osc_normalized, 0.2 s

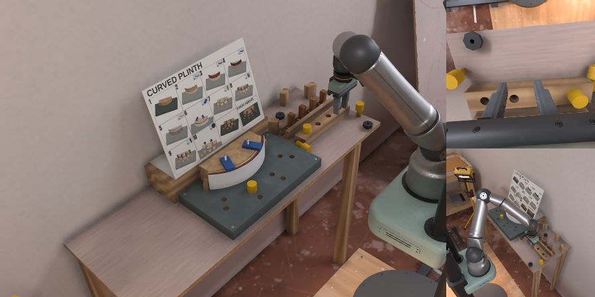R 434 -96 957, 0 0 -100, 0 100 0, 38. Base. Camera -337 1166 1958, 58 -52 -63, -71 -70 -7

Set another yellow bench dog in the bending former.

[-0.007, -0.340, -0.046, 0.000, 0.000, 0.000, 0.30, 0.000, 0.000, 0.000]
